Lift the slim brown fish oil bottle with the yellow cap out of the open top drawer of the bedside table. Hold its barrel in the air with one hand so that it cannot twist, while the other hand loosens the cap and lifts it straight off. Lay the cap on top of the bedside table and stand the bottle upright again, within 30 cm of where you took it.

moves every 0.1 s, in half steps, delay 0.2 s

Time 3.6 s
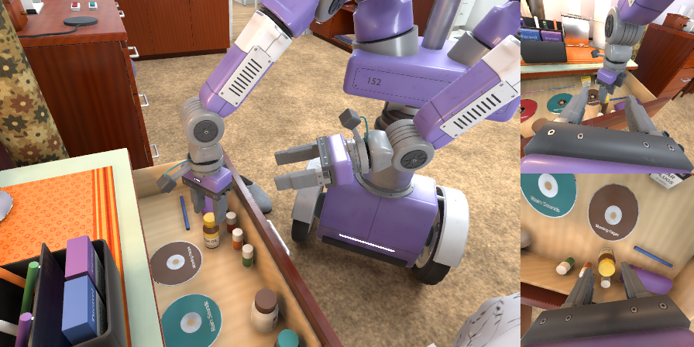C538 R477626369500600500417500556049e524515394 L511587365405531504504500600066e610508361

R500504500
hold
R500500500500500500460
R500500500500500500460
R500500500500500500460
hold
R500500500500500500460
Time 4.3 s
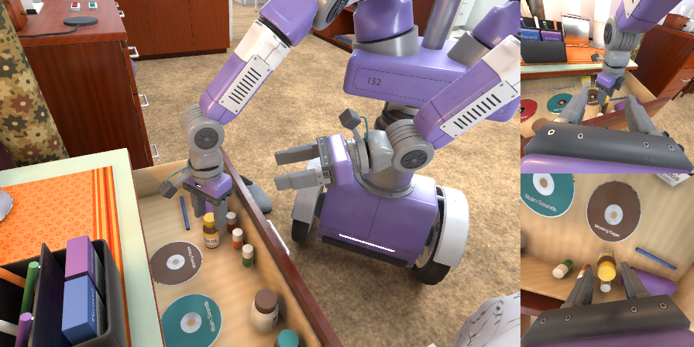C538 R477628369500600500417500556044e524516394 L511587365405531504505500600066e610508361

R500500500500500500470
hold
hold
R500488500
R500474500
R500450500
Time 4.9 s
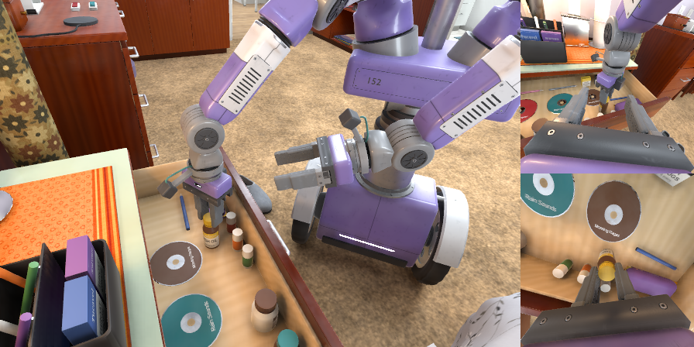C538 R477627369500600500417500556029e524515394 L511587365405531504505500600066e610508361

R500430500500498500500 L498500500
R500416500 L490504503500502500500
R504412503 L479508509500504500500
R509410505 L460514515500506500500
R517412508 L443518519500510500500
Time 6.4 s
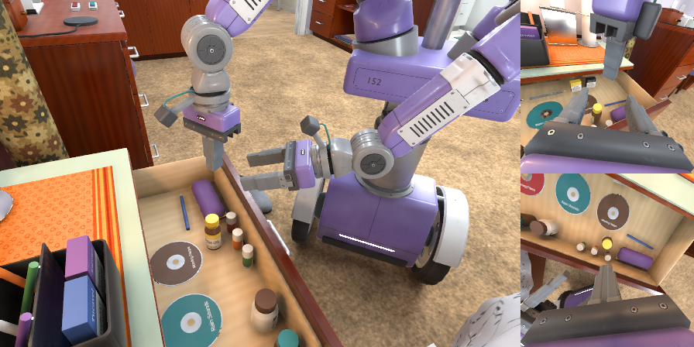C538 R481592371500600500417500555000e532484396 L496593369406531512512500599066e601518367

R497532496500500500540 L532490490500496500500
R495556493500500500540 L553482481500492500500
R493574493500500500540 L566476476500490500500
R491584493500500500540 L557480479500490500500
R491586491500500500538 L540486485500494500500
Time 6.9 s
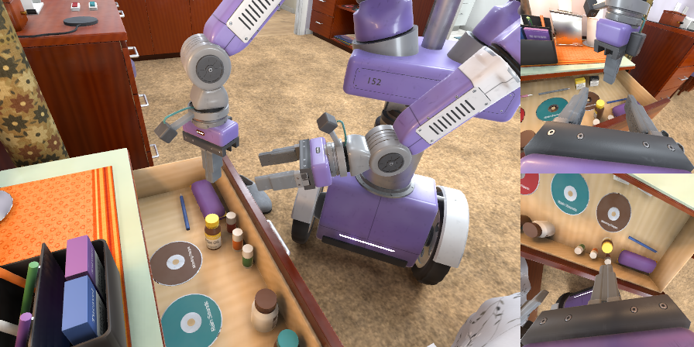C538 R480603370500600500416500555012e530493394 L507589366405531507507500600066e607511362

R491580491 L521494493
R495570493
R497558496
R498546498
R500532500
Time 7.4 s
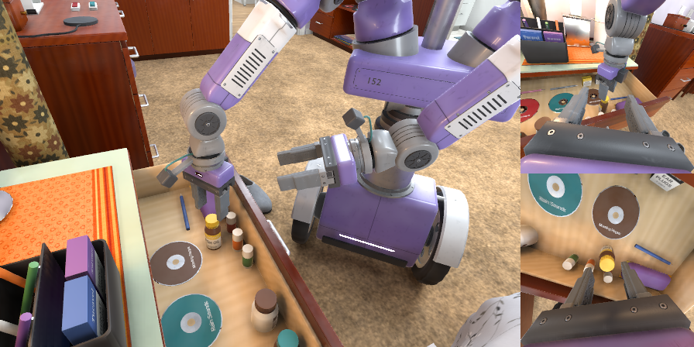C538 R478623368500600500416500555050e525512394 L512587364405531504504500600066e611508360

R500520500
hold
R500502500
R500500500500500500460
R500500500500500500460
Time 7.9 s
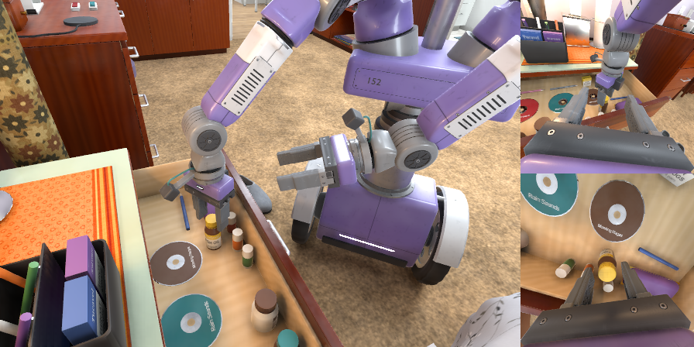C538 R478628368500600500417500555050e525516394 L512587364405531504504500600066e611508360

R498500500500500500460
hold
R500500500500500500460
R500500500500500500470
hold
hold
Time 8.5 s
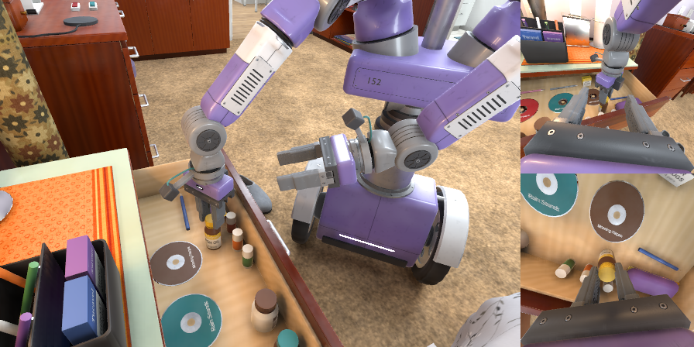C538 R478628368500600500417500555029e525517394 L512587364405531504504500600066e611508360

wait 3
R500488500
R500474500
R500450500500500502500
R502430500 L498500500
R502416500 L490504503
R503412504 L477508509500502500500
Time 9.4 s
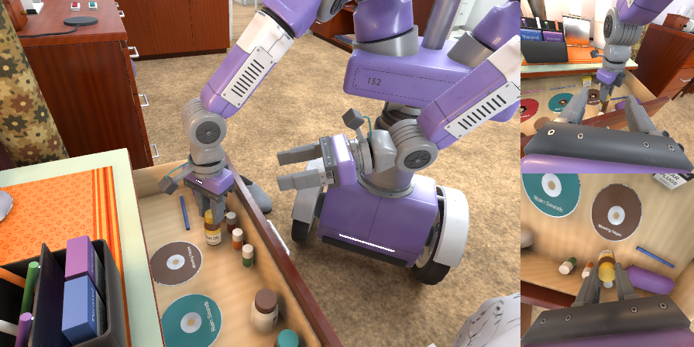C538 R478622368500600500417500555029e525511394 L512587364405531504504500600066e611508360

R507410507 L458514515500506500500
R513410510 L441520520500510500500
R518416514 L430524523500512500500
R520426517 L428524525500510500500
R516444514 L433524521500508500500
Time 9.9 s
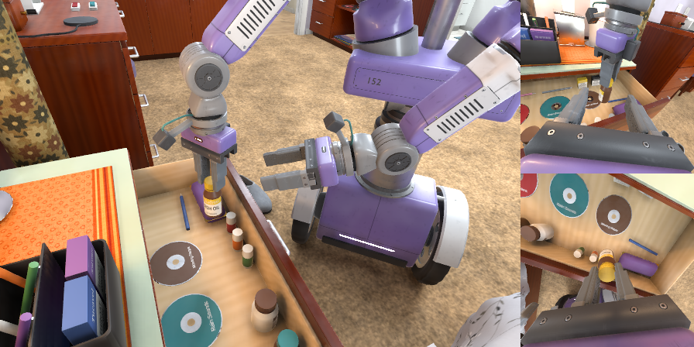C538 R480596370499600500417500555029e532486395 L501591368405531509510500600066e603516365

R511464508 L437522516
R504484503 L442518511
L448516509500500500500
R500500500 L461512505
L475508503
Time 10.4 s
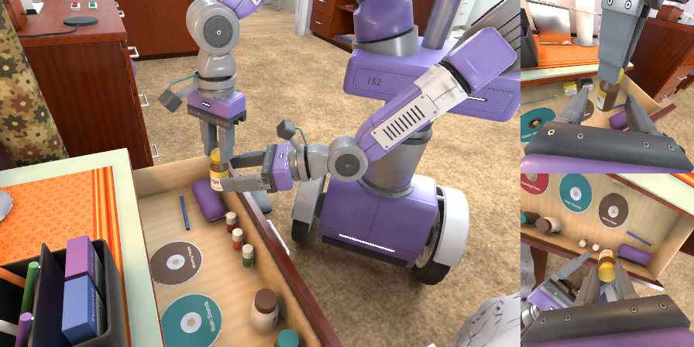C538 R483585372500600500417500555029e535479397 L484596372406531514515500599066e592528376

hold
L498502502
hold
hold
L500498500500500500460
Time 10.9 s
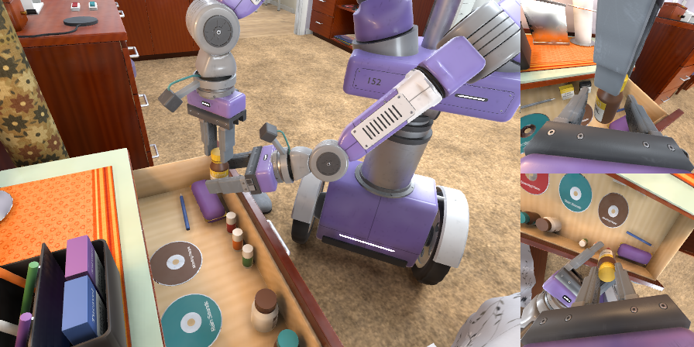C538 R483586372500600500417500555029e535479397 L480598373406531514515500599066e590531379

L500500500500500500460
L500500500500500500460
hold
L500498500500500500460
L500500500500500500462
hold
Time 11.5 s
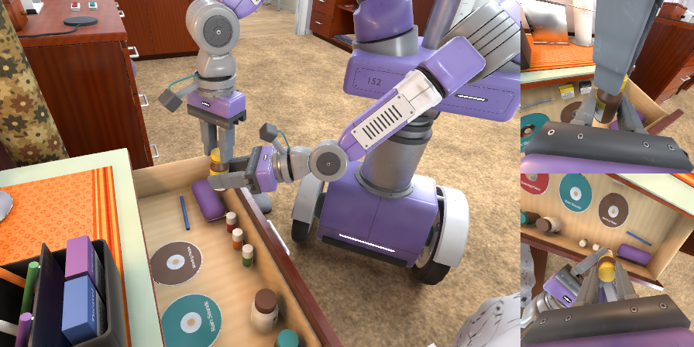C538 R483586372500600500417500555029e535479397 L480598373406531514515500599038e590531379

hold
R500500500500488500500
R500500500500466500500
R500500500500438500500
R500500502500412500500 L500498500
R500498502500400500500
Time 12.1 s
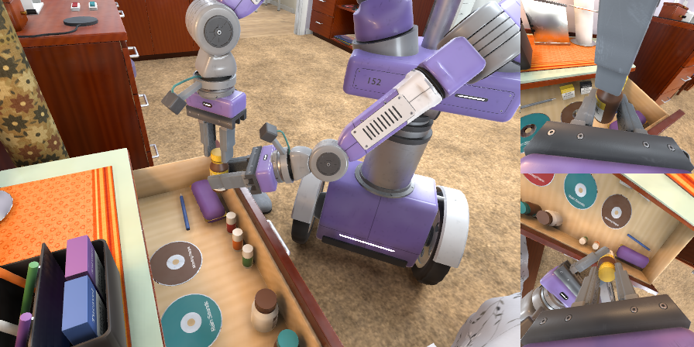C538 R483586372499600500406499534029e534478399 L480598373406531514514500599037e590531379

R500500502500396500500 L500498500
R500500500500396498500
R500500500500396498500 L500500500500500500500
R500500500500396500500
R500500500500396500500
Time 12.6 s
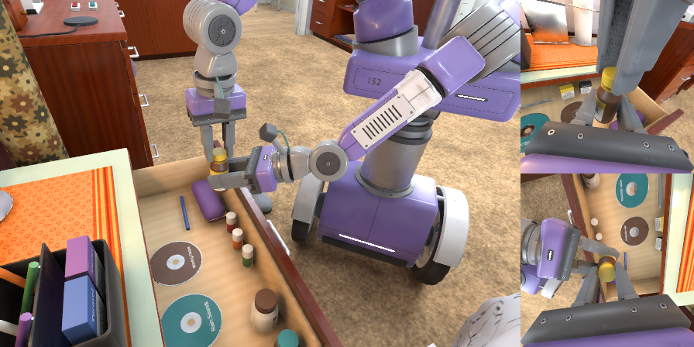C538 R483585372500600500413500451029e528475404 L480598373406531514515500599037e590531379

R500500500500398500500 L500498500
R500500500502398500500
R500502500502396500500
R500502500500396500500
R500502502500396500500
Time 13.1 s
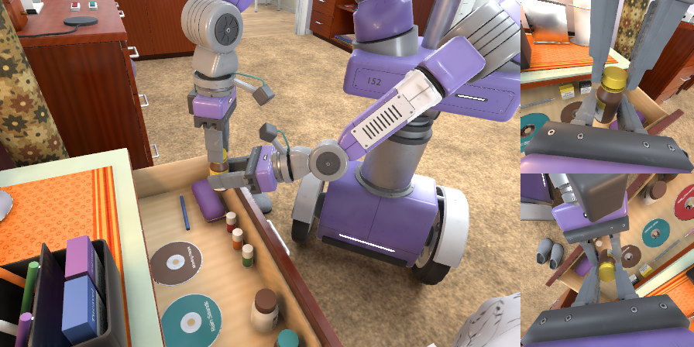C538 R483585372500600500500500400029e521474410 L480598373406531514515499599037e590531379

R500502502502396500500
R500502500502396500500
R500502500502396500500
R500502500502398500500
R500502500502398500500
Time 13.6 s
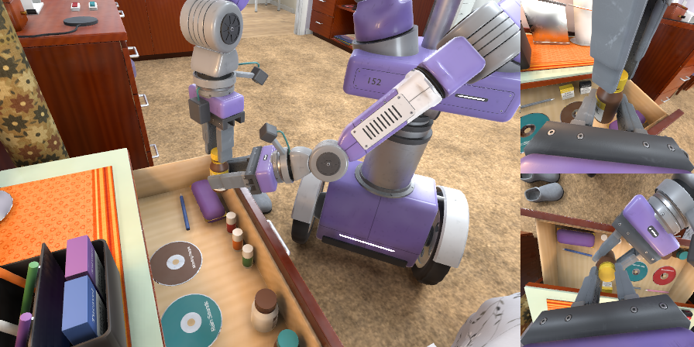C538 R483585372500600500583500444029e515475416 L480598373406531514515499599037e590531379

R500504500500396500500
R500504502500396500500
R500504502502396500500
R500504500502396502500
R500504500500396500500
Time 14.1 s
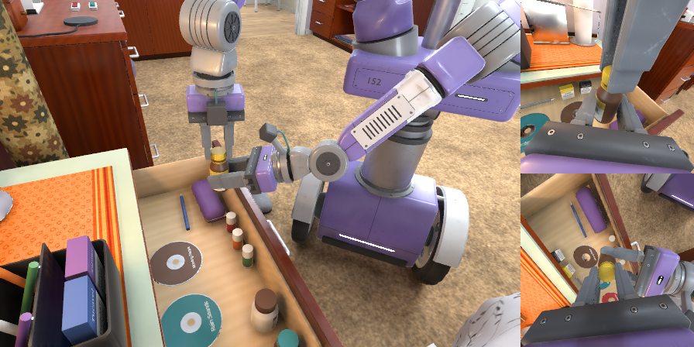C538 R483585372500600500596500527029e511476421 L480598373406531514515500599037e590531379

R500504500500396500500
R500504500500396502500
R502504500500396502500
R502504500500408500500
R502504500502426500500
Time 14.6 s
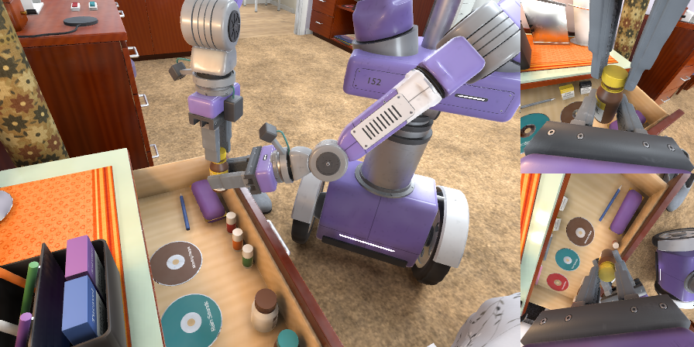C538 R483585372499600500523501597029e506479426 L480598373406531514515500599037e590531379

R500498500500452500500
R502488500500478500500
R502484502
R502490500
hold
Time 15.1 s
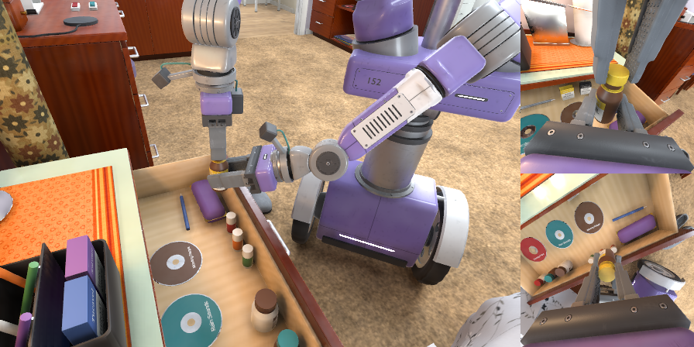C538 R483583373499600500485500599029e504479429 L480598373406531514515500599037e590531379

hold
hold
R500490500
R498480500
R492472503
R479472509500498502500
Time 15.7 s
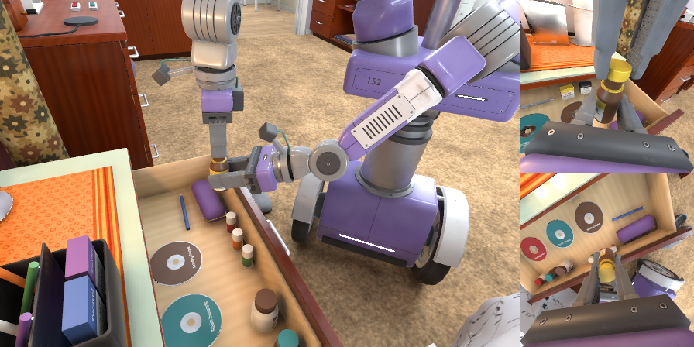C538 R483581372499600500485500599029e505477429 L480598373406531514515500599037e590531379

R453490520499496506500
R430508529497494510500
R412524537496492512500
R404532538496490514500
R402536538496490514500
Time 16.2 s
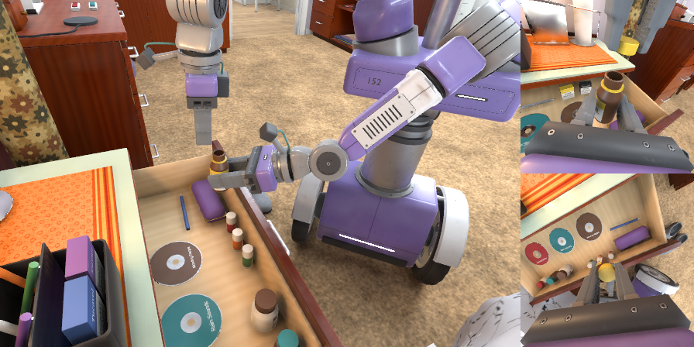C538 R471579377494600498482501598029e502478434 L480598373406531514515500599037e590531379

R402536540496492514500
R404534540496492516500
R404534540496490516500
R404534540496490514500
R404536540496492514500
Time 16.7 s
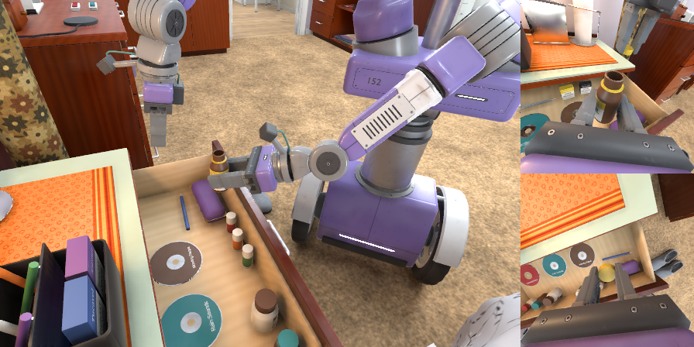C538 R445588388482598494473501596029e495490439 L480598373406531514515500599037e590531379

R408536536496492514500
R417540532496492514500
R432548525496494512500
R449552520497494510500
R466548512
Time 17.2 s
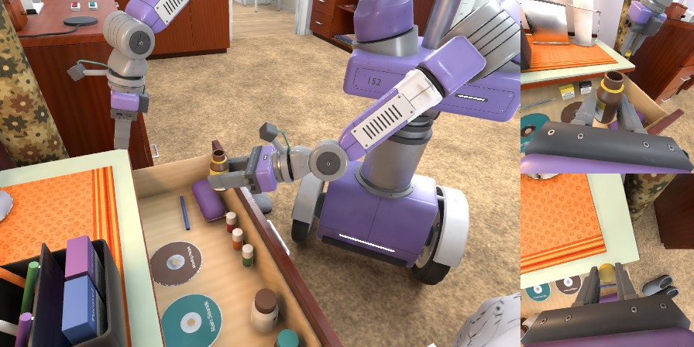C538 R421598397472595489466500594029e491508442 L480598373406531514515500599037e590531379

R481540506499498504500
R492526501
R498514500500500502517
hold
R500504498
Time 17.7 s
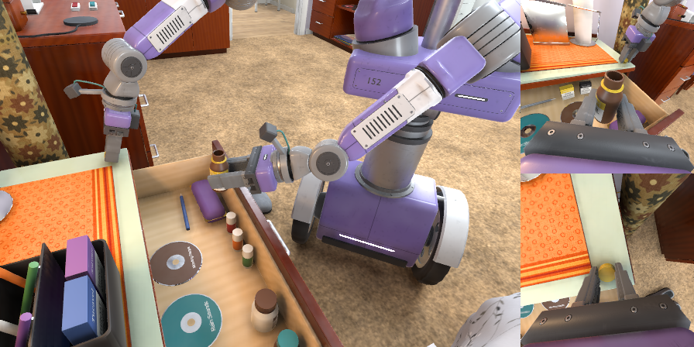C538 R415609400468594488463500593029e491520441 L480598373406531514515500599037e590531379

hold
hold
R500502500
hold
hold
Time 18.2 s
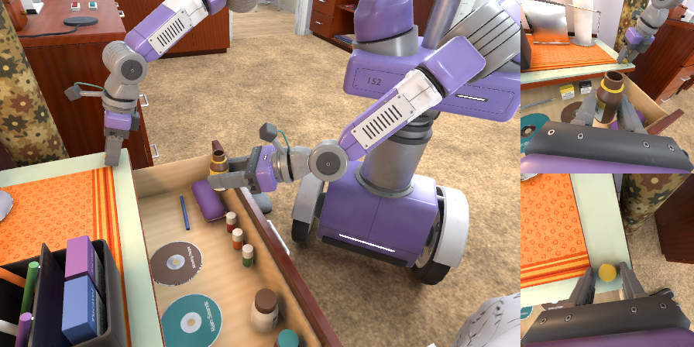C538 R415609400468594488463500593046e491521441 L480598373406531514515500599037e590531379

hold
R504488501500500500504
R510474501
R522458499500496500500
R539448493500492498500
R559446481500484498500
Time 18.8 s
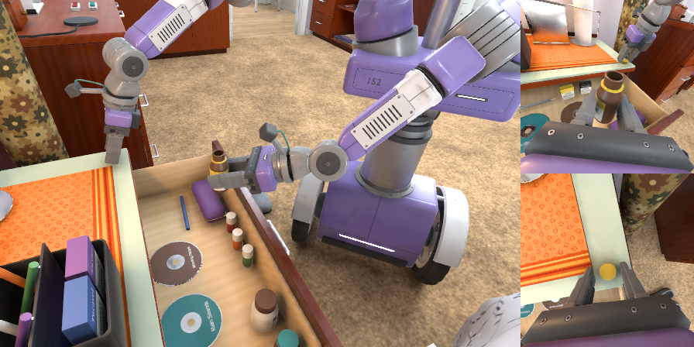C538 R416607400468594488463500593050e490516442 L480598373406531514515500599037e590531379

R579450470500474498500
R590454461500470498500
R592454458502468498500
R592454458502468498500
R592454458503468496500
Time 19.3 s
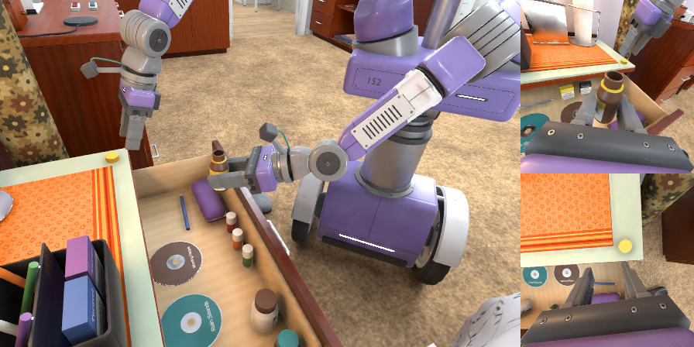C538 R435592393472594482445500584050e494489446 L480598373406531514515500599037e590531379

R592454458501468496500
R594454458500468498500
R594456458500468498500e524456503
R592460458502470498500e520466499
R588476461502478498500
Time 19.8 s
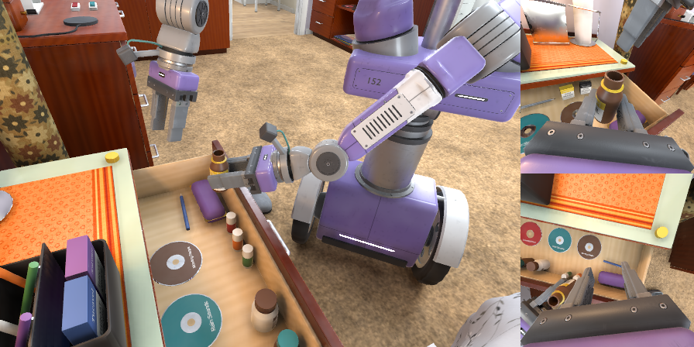C538 R460579382479595476423500564050e501474446 L480598373406531514515500599037e590531379

R584492463500486498500
R568514473500492498500
R547530482
R525540491
R509542495
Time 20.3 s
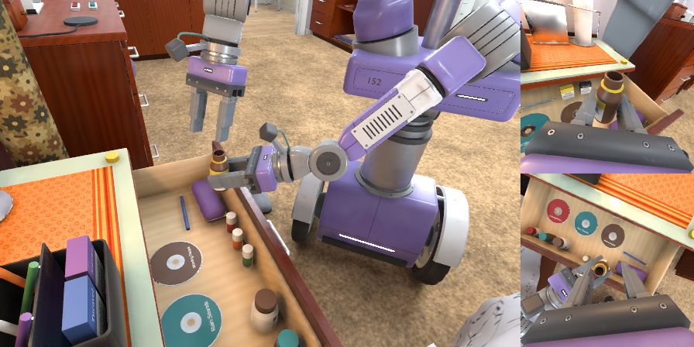C538 R481577373484595474414500551050e505470440 L480598373406531514515500599037e590531379

R502534498
R500522500
hold
R500502500
hold
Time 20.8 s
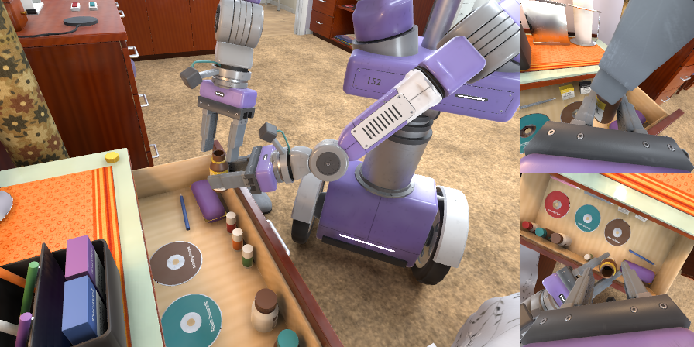C538 R483586372485595474414500551050e504473436 L480598373406531514515500599037e590531379

R500500500500500500460
R500502500500500500460
R500502500500500500460
R498500500500500500460
R498500500500500500470
R500500500
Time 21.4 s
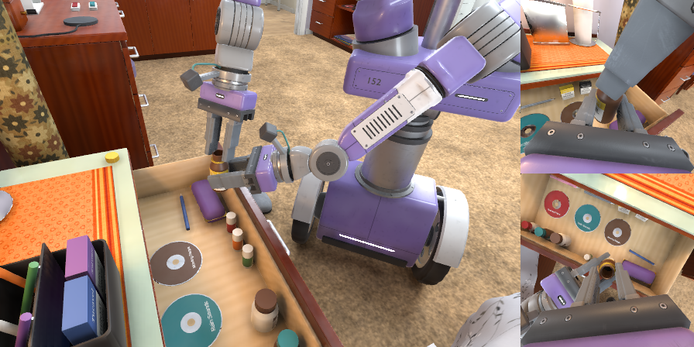C538 R483586372485595474414500551024e504473436 L480598373406531514515500599037e590531379

hold
hold
hold
hold
L500500500500500500525
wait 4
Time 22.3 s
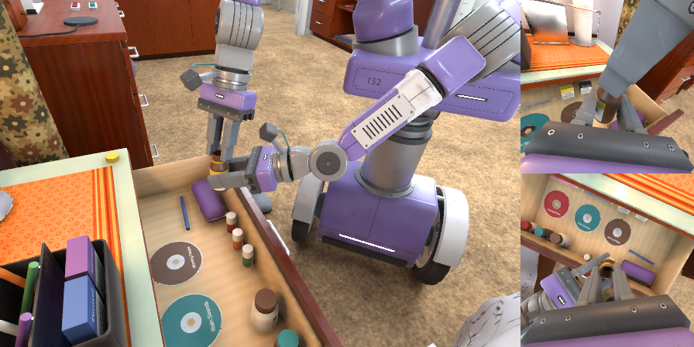C538 R483586372485595474414500551023e504473436 L480598373406531514515500599044e590531379

hold
L506498499
L517494496
L535488493
L556482491e536452454
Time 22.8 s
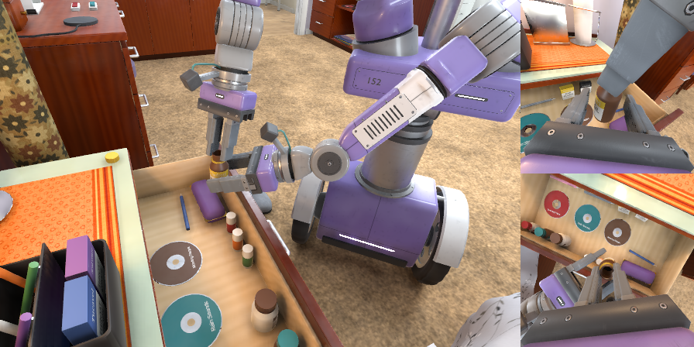C538 R483586372485595474414500551023e504473436 L481598373406531514515500599062e590530379

L574472488500498500500e549436446
L587464485500494500500
R498506500 L591458484500490500500
R495518495 L593456484500490500500
R489538491 L580462486500492500500
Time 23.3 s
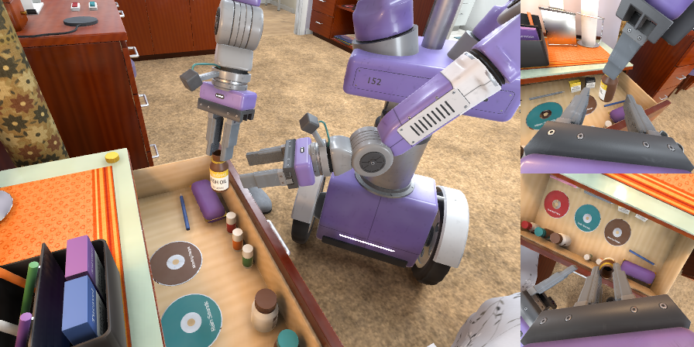C538 R483586372485595474414500551023e504474435 L501589369405531510510500599062e605514364

R483558488 L560472488500494500500
R480576485 L535482493500496500500
R480584485
R485588488 L502498500
R491590493
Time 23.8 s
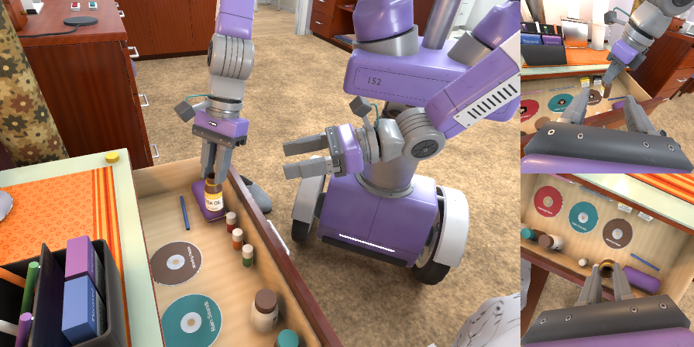C538 R479603369485595474414500551023e500487428 L515583367405531504505500600062e614503359

R496584497
R498574500
R500558500
R500542500
R500526500
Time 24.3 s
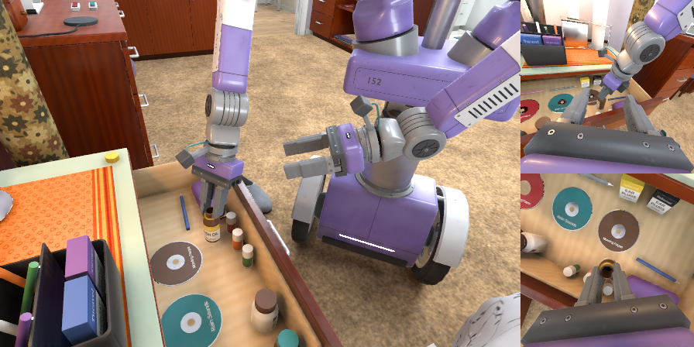C538 R478624368485595474414500551023e500504420 L515583367405531505505500600062e614503359

R500516500
R500508500
hold
hold
R500502500500500500523
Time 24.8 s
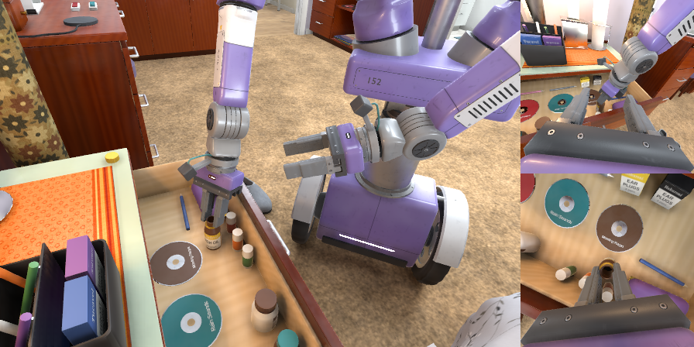C538 R478628368485595474414500551023e501508419 L515583367405531505505500600062e614503359

hold
hold
hold
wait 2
R500494500
R501486504
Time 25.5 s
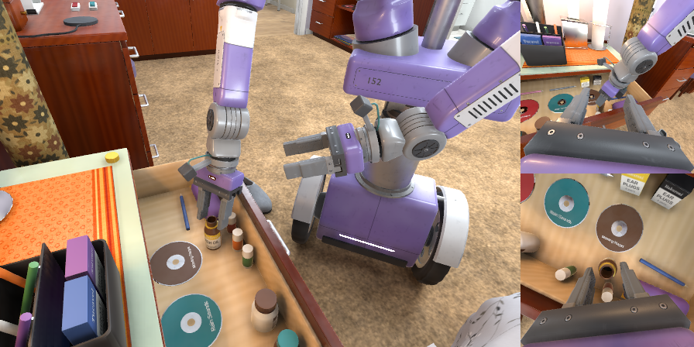C538 R478628368485595474414500551046e501508419 L515583367405531505505500600062e614503359

R505472507
R506458513
R506444519
R505434527e501434526
R501428536e499430540
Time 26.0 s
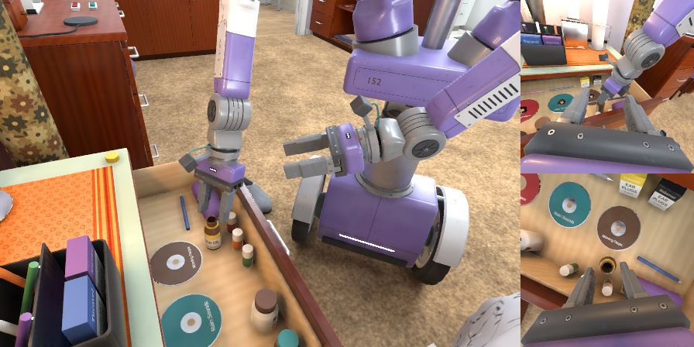C538 R479623370484595474414500551046e501501419 L515583367405531505505500600062e614503359

R498424546e499428552
R496424548
R494428548
R495440540
R498460528
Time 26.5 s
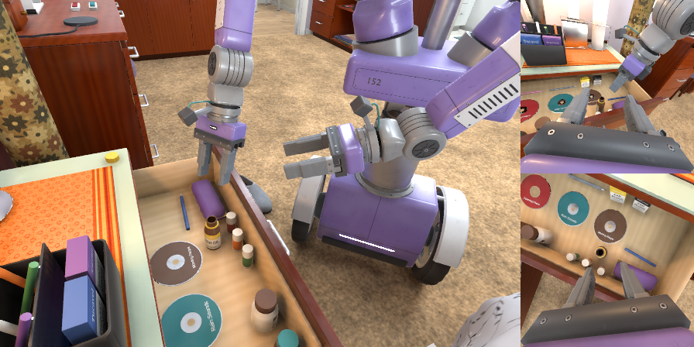C538 R478601381484595473414500551046e502479434 L515583367405531505505500600062e614503359

R500478514
hold
hold
hold
hold
